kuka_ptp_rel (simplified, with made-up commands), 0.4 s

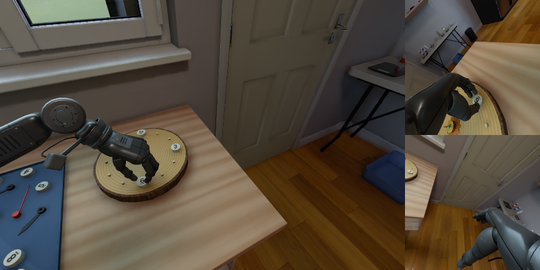R joints 169 81 -89 114 -72 115 -142, 300 -379 362, 1 0 -100, 100 0 1, 96, tips 15 -12 123, 21 106 124, 4 106 125, -13 107 122, -28 104 102. L joints 90 59 -73 106 110 -69 -41, 473 190 62, 1 0 -100, -11 99 0, 19, tips 15 -31 124, 24 -65 125, 6 -65 125, -10 -40 65, -21 -39 58. Torso joints 158. Base. Head 3 29. Camera 186 5 463, 75 5 -65, 5 -100 -1

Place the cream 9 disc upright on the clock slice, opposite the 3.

L: PTP_REL {A1 0.16, A2 -0.02, A3 0.13, A4 0.02, A5 0.10, A6 -0.21, A7 0.16}
L: GRIP(38.2)
L: SET_thumb({thumb_x 0.0, thumb_y 1.9, thumb_z 0.0})
L: SET_index({index_x 0.2, index_y -1.5, index_z -0.1})
L: SET_middle({middle_x 0.0, middle_y -1.6, middle_z 0.1})
L: SET_ring({ring_x 0.0, ring_y 0.1, ring_z 1.4})
L: SET_little({little_x -0.2, little_y 0.1, little_z 1.2})
